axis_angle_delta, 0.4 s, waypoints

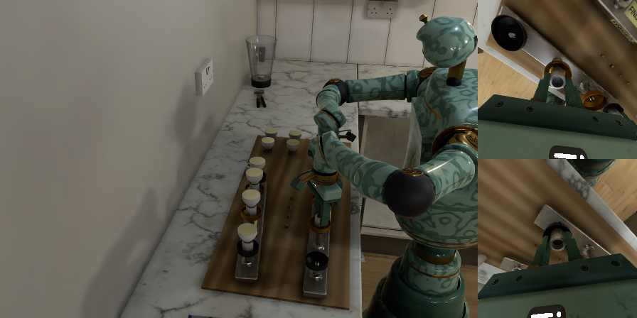R 376 37 1013, 0 0 -100, -78 63 0, 28. L 375 268 1043, 0 0 -100, 44 -90 0, 28. Base. Camera 373 1304 1821, 18 -84 -51, -98 -20 -1

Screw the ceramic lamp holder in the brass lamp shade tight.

right position: 0.2 -0.1 0.0; rotation: -0.01 -0.01 -1.00 47.9; gripper: 2.5
left position: 0.0 0.1 0.0; rotation: 0.00 0.00 -1.00 47.8; gripper: 2.5
base: 0.0 0.0 0.0
